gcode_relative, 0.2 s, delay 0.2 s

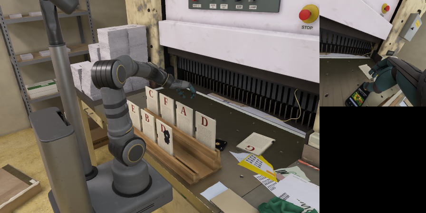R 442 138 1110, 45 11 -89, 60 -77 21, 24, tips 13 21 105, 18 57 105, 4 58 105. Base. Camera -235 -703 1565, 48 77 -42, 83 -55 -6

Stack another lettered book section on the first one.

G91 G1 X-13.3 Y20.0 Z5.2 A-6.0 B-0.5 C8.8 S24.4
